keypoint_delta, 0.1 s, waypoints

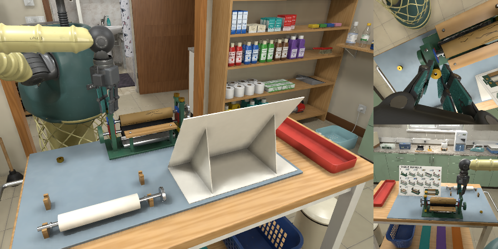R -277 374 855, -2 100 0, 96 2 -28, 20. Base. Camera 1439, 0 46 89, 100 0 0

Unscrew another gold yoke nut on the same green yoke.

R501501500505501476495500525 B500500500
